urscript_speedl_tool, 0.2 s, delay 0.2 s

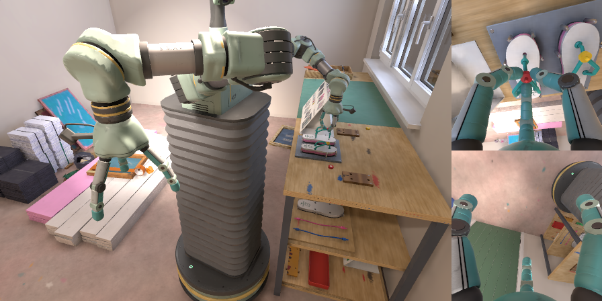R -191 318 398, 0 100 0, 48 0 87, 142, tips 0 -82 147, 71 41 147, -71 41 147. L 520 605 1208, -4 100 1, 3 1 -100, 14, tips 0 14 146, 13 -7 146, -13 -8 146. Base. Camera 709, -1 52 86, 100 3 0

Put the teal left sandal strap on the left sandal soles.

speedl(in_tool([0.000, 0.000, 0.000, 0.00, 0.00, 0.00]), a=5) # right
rq_move(0) # right
set_thumb([0.000, 0.000, 0.000]) # right
set_index([0.000, 0.000, 0.000]) # right
set_middle([0.000, 0.000, 0.000]) # right
speedl(in_tool([0.000, 0.001, 0.022, 0.00, 0.00, 0.00]), a=5) # left
rq_move(255) # left
set_thumb([0.000, 0.000, 0.000]) # left
set_index([0.003, -0.007, 0.005]) # left
set_middle([-0.007, 0.003, 0.004]) # left
set_base([0.000, 0.000, 0.00])
